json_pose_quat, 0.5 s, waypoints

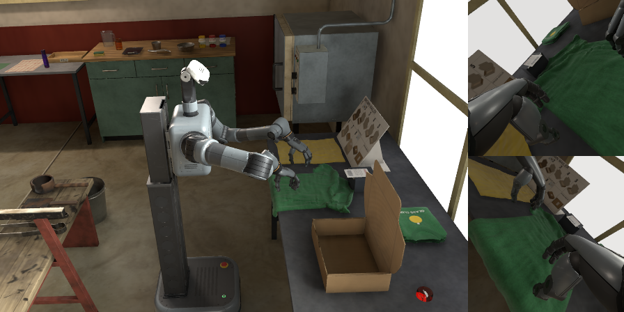R 473 -19 61, 2 2 -100, 92 38 2, 54, tips 17 12 124, 27 81 124, 6 82 124, -16 82 121. L 571 194 68, 3 -2 -100, -91 40 -4, 56, tips 17 -10 124, 27 -83 125, 6 -83 124, -16 -83 121. Base. Camera 246 -1768 1210, -1 88 -48, 100 -2 -4
{"right": {"position": [0.473, -0.019, 0.061], "rotation": [0.001, -0.557, -0.830, -0.015], "gripper": 0.054, "thumb": [0.017, 0.012, 0.124], "index": [0.027, 0.081, 0.124], "middle": [0.006, 0.082, 0.124], "ring": [-0.016, 0.082, 0.121]}, "left": {"position": [0.571, 0.194, 0.068], "rotation": [0.008, -0.545, 0.838, -0.017], "gripper": 0.056, "thumb": [0.017, -0.010, 0.124], "index": [0.027, -0.083, 0.125], "middle": [0.006, -0.083, 0.124], "ring": [-0.016, -0.083, 0.121]}, "base": [0.000, 0.000, 0.000]}

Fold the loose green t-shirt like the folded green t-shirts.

{"right": {"position": [0.470, 0.152, 0.050], "rotation": [0.006, -0.562, -0.827, -0.013], "thumb": [0.017, 0.011, 0.124], "middle": [0.006, 0.081, 0.124], "ring": [-0.016, 0.081, 0.121]}, "left": {"position": [0.704, 0.224, 0.052], "rotation": [0.011, -0.555, 0.832, -0.013], "gripper": 0.057, "middle": [0.006, -0.082, 0.124], "ring": [-0.016, -0.082, 0.121]}}
